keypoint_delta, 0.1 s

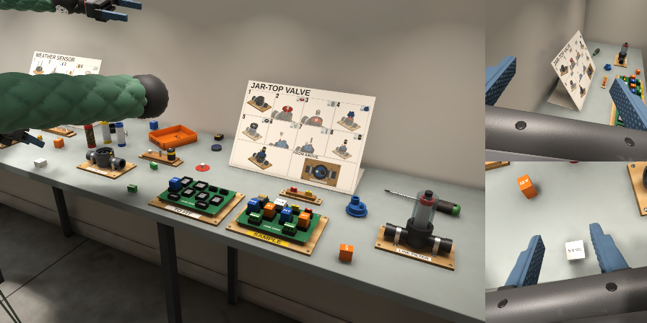R -680 487 1110, 30 69 66, 91 0 -41, 54. L -347 95 1239, 98 16 -11, -14 21 -97, 110. Base. Camera 577, 0 44 90, 100 -1 0

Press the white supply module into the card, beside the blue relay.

R496500501500500500500500500 L501500500 B500500500
